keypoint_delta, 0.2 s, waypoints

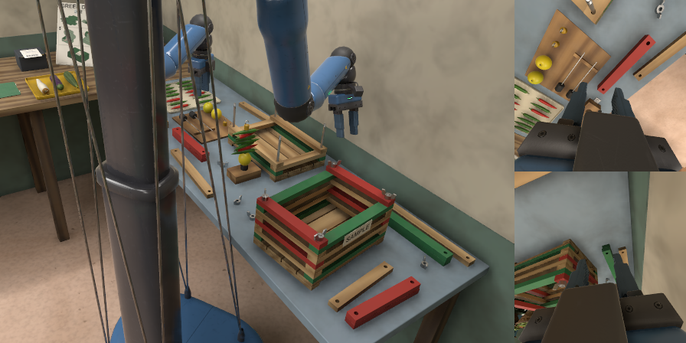R 325 649 1244, 17 93 -32, 89 -1 46, 42. L -156 640 1484, 0 100 0, -42 0 -91, 42. Base. Camera 843, 4 55 84, 100 -7 0

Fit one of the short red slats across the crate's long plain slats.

R561497326472507526484505490 L500500500500501500501501500 B500500500
